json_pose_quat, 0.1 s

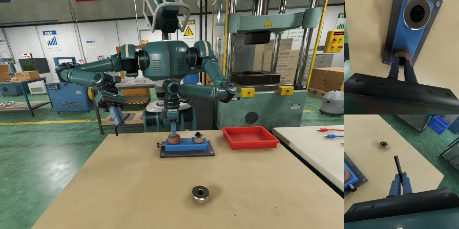R 500 -236 206, 70 30 -65, 65 -65 40, 7. L 400 -28 91, 0 0 -100, 99 -11 0, 15. Base. Camera 1091 -115 434, -93 11 -34, 14 99 -5
{"right": {"position": [0.500, -0.236, 0.206], "rotation": [0.031, 0.805, 0.418, 0.419], "gripper": 0.007}, "left": {"position": [0.400, -0.028, 0.091], "rotation": [0.002, -0.744, -0.668, -0.001], "gripper": 0.015}, "base": [0.000, 0.000, 0.000]}

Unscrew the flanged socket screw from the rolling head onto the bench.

{"right": {"gripper": 0.000}, "left": {"position": [0.401, -0.029, 0.091], "rotation": [0.002, -0.745, -0.667, 0.000], "gripper": 0.025}}
